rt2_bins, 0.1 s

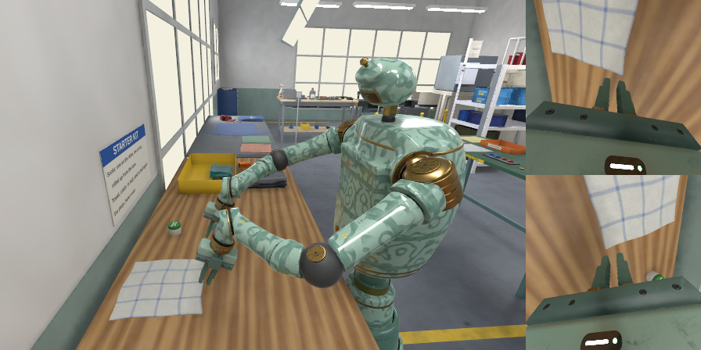R 590 -121 922, 39 0 -92, 92 -1 39, 13. L 587 108 916, 38 0 -92, -92 1 -38, 13. Base. Camera 486 799 1518, -9 -93 -36, -100 8 2

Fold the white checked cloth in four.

0 133 128 119 129 126 128 224 133 127 119 128 126 128 224 128 128 128
